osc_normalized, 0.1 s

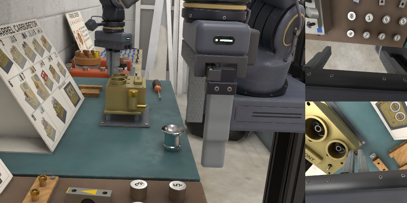R 417 -92 902, 0 0 -100, 82 -58 0, 7. L 260 587 988, 0 0 -100, 0 -100 0, 110. Base. Camera 331 936 1128, -4 -95 -30, -100 3 5

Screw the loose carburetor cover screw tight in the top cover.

[0.000, 0.000, 0.000, 0.002, 0.004, -0.318, 1.00, 0.000, 0.000, 0.000, 0.000, 0.000, 0.000, -1.00, 0.000, 0.000, 0.000]
